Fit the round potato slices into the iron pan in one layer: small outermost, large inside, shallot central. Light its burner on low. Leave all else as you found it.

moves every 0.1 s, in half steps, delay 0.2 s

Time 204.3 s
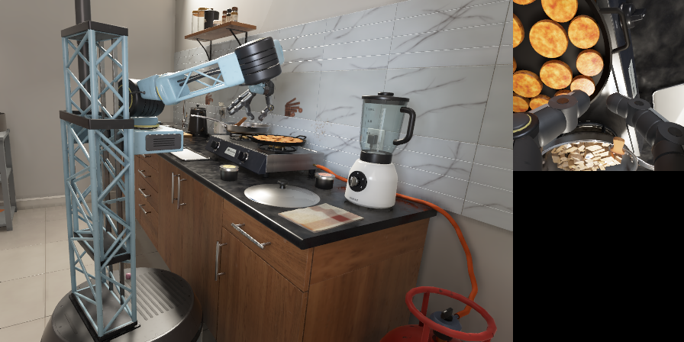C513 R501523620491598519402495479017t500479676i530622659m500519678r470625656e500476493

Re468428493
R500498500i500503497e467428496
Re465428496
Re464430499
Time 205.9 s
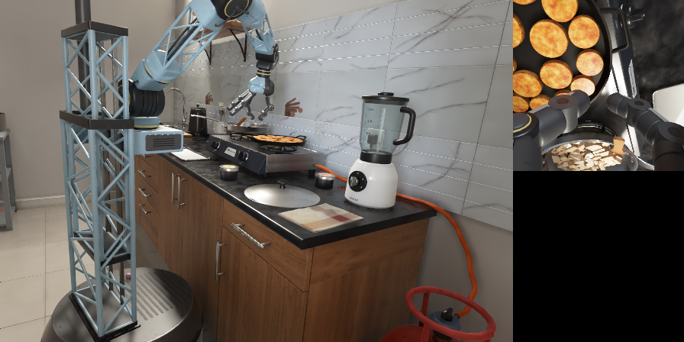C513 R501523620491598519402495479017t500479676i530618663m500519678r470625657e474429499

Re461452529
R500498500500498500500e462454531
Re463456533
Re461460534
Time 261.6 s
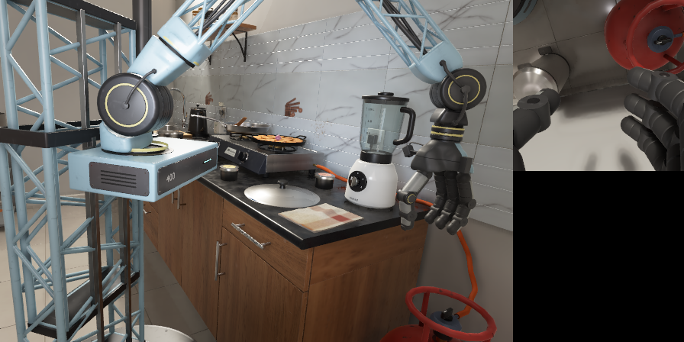C513 R601562416499600500598501522065t500448676i530536678m500537679r470536679e515416434

R571570538499576498500t500512500i500495500m500494500r500495500
R572574541499578498500t500512500
R572584541499578498500t500512500
R572592539499576498500t500502499i500498499m500498499r500498499
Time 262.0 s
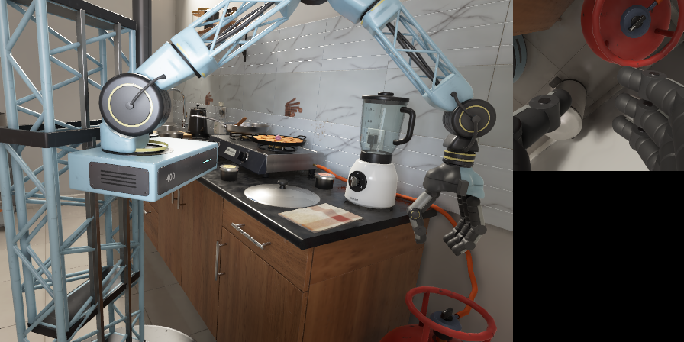C513 R615575423499600500595501469044t500460676i530527678m500527679r470528678e529431445

R563602535499570498500t500503499i500498499m500498499r500497499
R554608530498562496500t500503500i500500499m500500499r500499500
R534602520500548496500t500501500
R520590510500532496500t500503499i500499500m500499500r500499500
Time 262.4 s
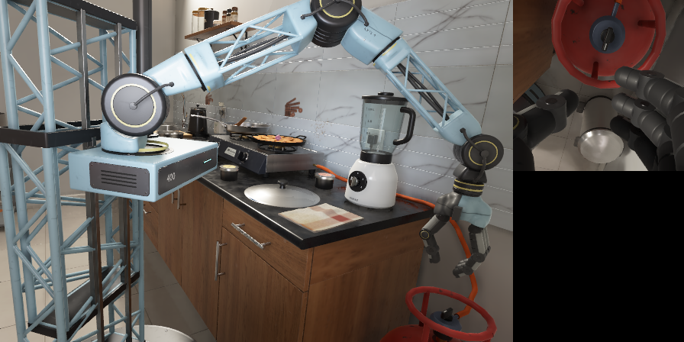C513 R629594431498600500568501427034t500467676i530525678m500524678r470525678e542451455

R508566503501518497500t500503499m500499500
R503546501
R500524500
hold
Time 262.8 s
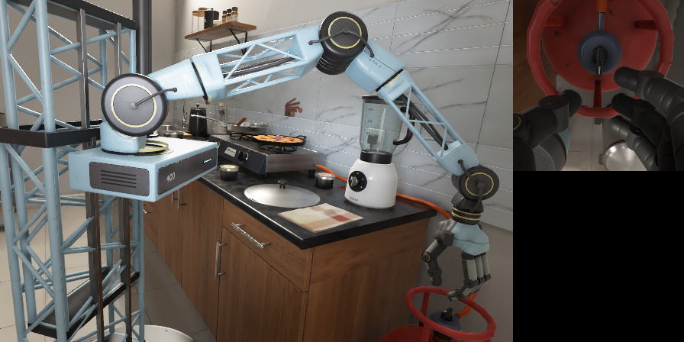C513 R633610433499600500551500414031t500470675i530524677m500524678r470524678e548467458

Rt500501501i500502501m500502501r500502500
Ri500501500m500501500r500501500
Rt500502500i500499500m500499500r500499500
R503508501t500501500i500498500m500498500r500498500
R505526502i500501500m500501500r500501500
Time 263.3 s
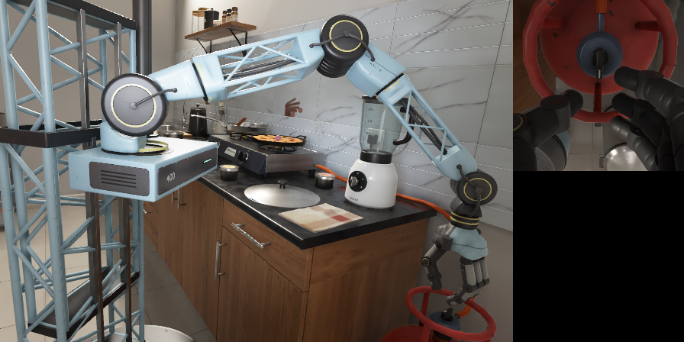C513 R633612433500600500551500414030t500471676i530525678m500525678r470525678e549469457

R509548505t500503500i500499500m500499500r500499500e513542505
R511566506t500500501e516558506
R510570507i500501500m500501500r500501500
R506558504t500502499i500499500m500499500r500499500
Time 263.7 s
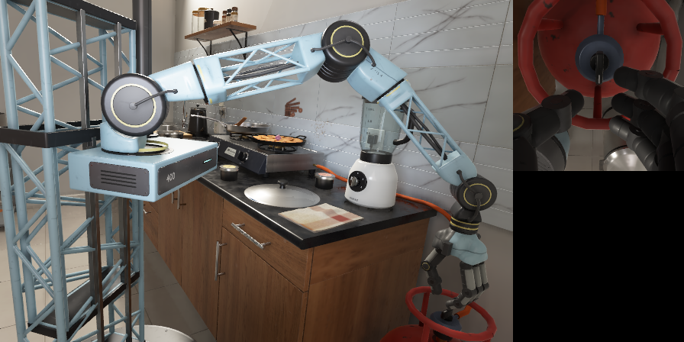C513 R634617434500600500551500414029t500473676i530524678m500524678r470524678e550473458

R503536501t500502499
Rt500503499i500499500m500499500r500499500
Rt500503500m500499500r500499500
Rt500503500
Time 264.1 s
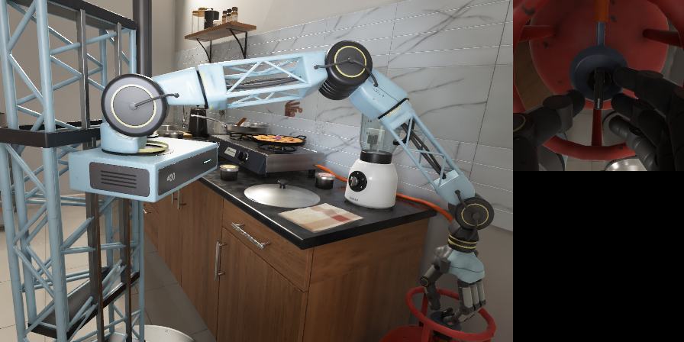C513 R635629434499600500551500414026t500474675i530523678m500524678r470523678e553483458

Ri500499500r500499500
Ri500498500m500498500r500498500
Rt500503500i500496500m500496500r500496500
Rt500504500i500496500m500496500r500496500
Ri500496500m500496500r500496500
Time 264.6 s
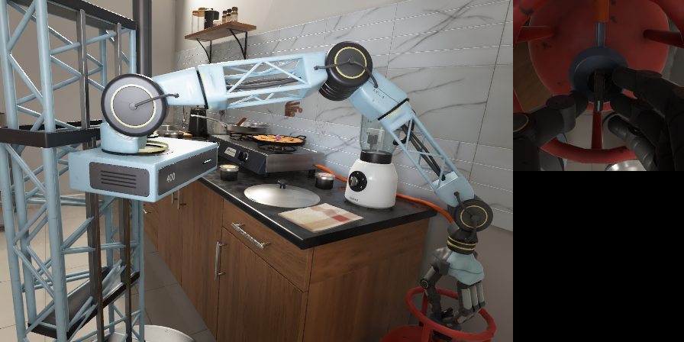C513 R635629434500600500551500414022t500477675i530522678m500522678r470522678e553483458

Rt500504500i500496500m500496500r500496500
Ri500496500m500496500r500496500
Rt500503500i500496500m500496500r500496500
Rt500503500i500496500m500496500r500496500
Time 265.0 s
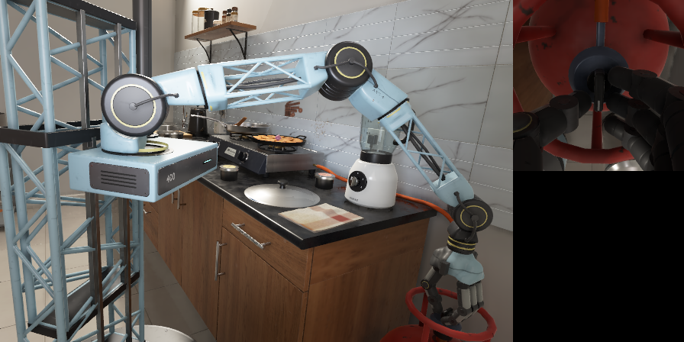C513 R635629434500600500551500414014t500481675i530518678m500518678r470518678e553483458

Rt500504499i500498499m500498499r500498499
Rt500512496i500495498m500494498r500495498
Rt500519491i500491496m500490496r500491496
Rt500520490i500490495m500489495r500491496
